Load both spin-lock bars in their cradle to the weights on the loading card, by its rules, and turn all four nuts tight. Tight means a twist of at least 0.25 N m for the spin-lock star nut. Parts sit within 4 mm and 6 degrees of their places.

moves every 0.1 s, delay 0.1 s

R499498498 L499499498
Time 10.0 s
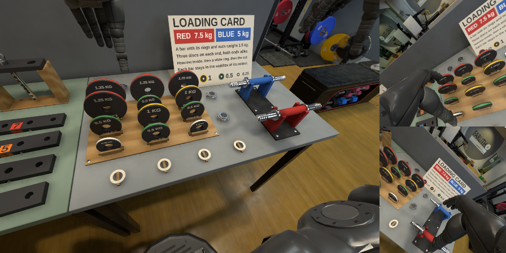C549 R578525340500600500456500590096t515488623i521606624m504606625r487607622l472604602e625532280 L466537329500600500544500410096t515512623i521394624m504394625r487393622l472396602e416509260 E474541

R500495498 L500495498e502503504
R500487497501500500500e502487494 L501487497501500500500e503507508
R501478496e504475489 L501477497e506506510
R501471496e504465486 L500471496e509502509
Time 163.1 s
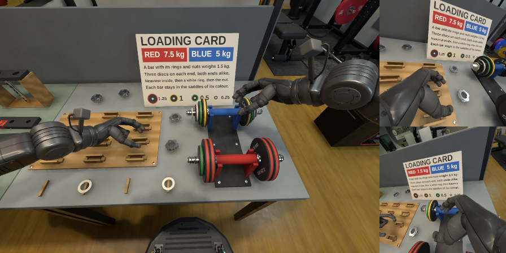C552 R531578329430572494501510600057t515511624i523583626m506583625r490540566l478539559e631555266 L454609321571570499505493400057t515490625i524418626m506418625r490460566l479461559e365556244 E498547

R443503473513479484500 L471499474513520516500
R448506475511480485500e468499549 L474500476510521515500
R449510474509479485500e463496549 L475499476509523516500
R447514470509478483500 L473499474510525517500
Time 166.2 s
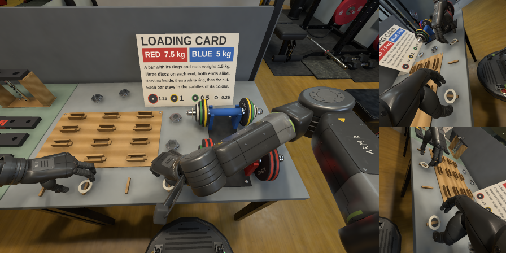C552 R484621290500600500420500560057t515511624i523583626m506583625r490540566l478539559e576566310 L416621288500600500415500447057t515490625i524418626m506418625r490460566l479461559e365548211 E498547

R502515500t500503500i500498500m500497500 L501515500t500497500i500502500m500503500
R501506500t500505500i500496500m500495500 L501507500t500495500i500505500m500505500
R501503499t500505500m500495500 Lm500505500
R501502500t500504500i500495500m500495500 L501501500t500496500i500506500m500505500
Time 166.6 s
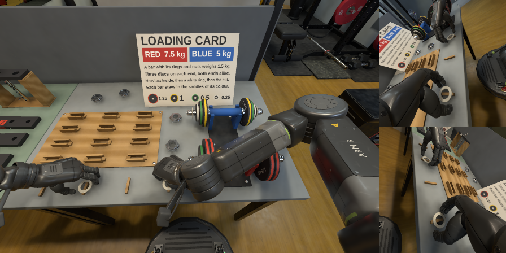C552 R484625290500600500420500560048t515515624i523579626m506578625r490540566l478539559e576568309 L417625288500600501415500448048t515485625i524422626m506422626r490460566l479461559e365548213 E498547

Rt500504500i500495500m500495500 L500501500t500496500i500506500m500505500
Rt500504500i500494500m500495500 Lt500496500i500506500m500505500
Rt500504500i500494500m500495500 Lt500496500i500506500m500505500
R501500500t500504500i500494500m500495500 Lt500496500i500507500m500505500
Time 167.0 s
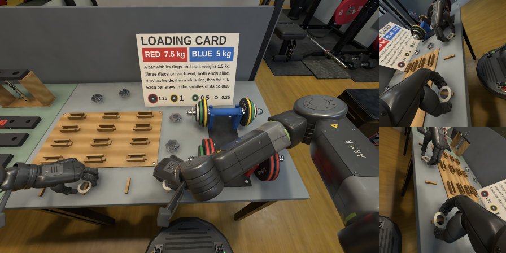C552 R484625290500600500420500560037t515520624i523572626m506572625r490540566l478539559e576568309 L416626288500600501415500448037t515481625i524430626m506429626r490460566l479461559e365548213 E498547

Rt500504500i500493500m500495500 Lt500495500i500507500m500505500
Rt500499500i500498500m500494500 Lt500500499i500501500m500506500
Rt500504499i500497499m500499499 Lt500496499i499503499m500501499
Rt500509498i500496498m500498498r500501498l501500498 Lt501490498i499505498m500502498r500499498l500500498
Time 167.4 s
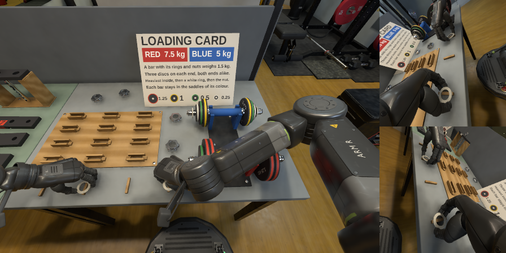C552 R484625290500600500420500560035t515519624i524570626m506569626r490540566l478539559e576569309 L416626288500600501415500448035t515482624i524432626m506431626r490460566l479461559e365548213 E498547

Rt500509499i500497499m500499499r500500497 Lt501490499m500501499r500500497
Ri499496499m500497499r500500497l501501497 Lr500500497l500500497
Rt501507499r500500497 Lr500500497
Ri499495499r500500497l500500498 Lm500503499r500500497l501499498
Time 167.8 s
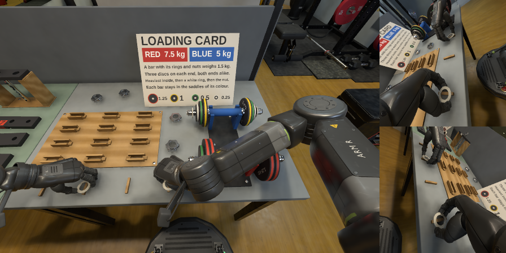C552 R484626290500600500420500560034t515521624i524570625m506570625r490540562l479540556e576569309 L416626288500600501415500448034t515480624i524432625m506431625r490460562l479461556e365548213 E498547

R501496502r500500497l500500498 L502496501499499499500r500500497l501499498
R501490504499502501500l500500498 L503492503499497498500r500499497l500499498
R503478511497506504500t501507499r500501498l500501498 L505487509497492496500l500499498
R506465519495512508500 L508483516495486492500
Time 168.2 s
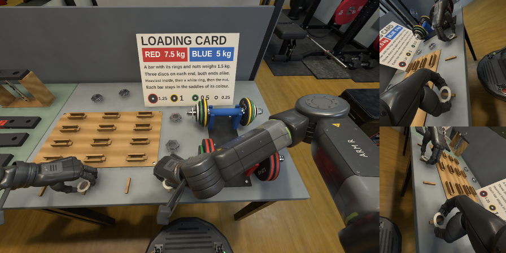C552 R484622292498600499422500562034t515521624i524570625m506569625r490540560l478540554e578567309 L417623289503600499417501444033t515480624i524433625m506431625r490459559l479459554e365548213 E498547

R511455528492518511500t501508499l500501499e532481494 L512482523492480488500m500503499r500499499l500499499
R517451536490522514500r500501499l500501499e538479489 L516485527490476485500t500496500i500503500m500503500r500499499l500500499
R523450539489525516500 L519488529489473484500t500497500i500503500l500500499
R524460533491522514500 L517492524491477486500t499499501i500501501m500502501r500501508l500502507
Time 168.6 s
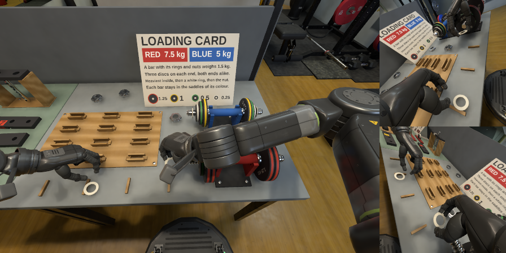C552 R491601306476596489447496585034t515521624i524570625m506569625r490542558l478541552e592559305 L424617300526596489443506418019t516471624i524439625m506435625r490458558l478459553e364549219 E498547

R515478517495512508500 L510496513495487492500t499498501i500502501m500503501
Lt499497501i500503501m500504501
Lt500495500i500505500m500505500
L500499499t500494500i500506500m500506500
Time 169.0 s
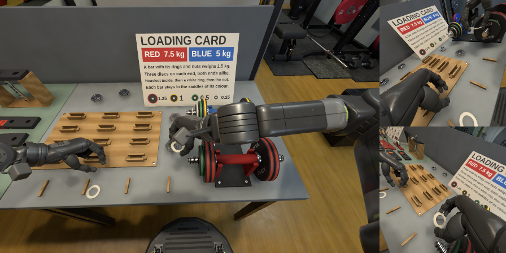C552 R492598308471595488452497588034t515521624i524570625m506569625r490542558l478541552e598558302 L426616302531594489449507414012t515468625i524442626m506440626r490459566l478461560e363550222 E498547

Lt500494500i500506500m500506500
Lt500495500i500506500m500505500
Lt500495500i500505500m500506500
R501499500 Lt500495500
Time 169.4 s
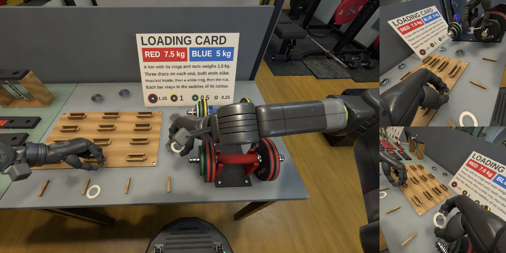C552 R493598308471595488452497588034t515521624i524570625m506569625r490542558l478541552e598558302 L426616302531594489449507414000t515462625i524448626m506446626r490459566l478461560e363550222 E498547

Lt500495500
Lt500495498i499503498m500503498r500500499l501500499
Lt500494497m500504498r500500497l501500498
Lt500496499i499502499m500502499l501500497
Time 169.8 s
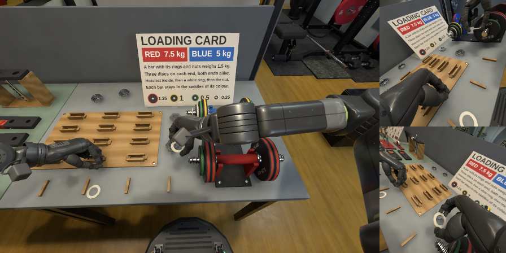C552 R493598309471595488452497588034t515521624i524570625m506569625r490542558l478541552e598558302 L426616302531594489449507414000t515459624i524450625m506450625r490459565l479461559e363550222 E498547

Lt500496499m500502499
Lt500498500i500499501m500503499r500500498
Lt500511502i502485503m499508490r500500499
Lt499532503i499466503m498513473r500500501
Lt498541501i493455499m499509459r500500502l500500502
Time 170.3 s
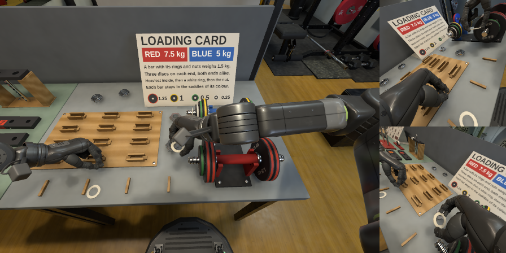C552 R493598309471595488452497588034t515521624i524570625m506569625r490542558l478541552e598558302 L426616302531594489449507414001t515465626i524442628m506455619r490459563l479461557e363550221 E498547

Lt500541497i494461497m501499463
Lt501526495i495480496m501496480r500500502
Li496489496m501497494l500500502
Lm501498497l500500501
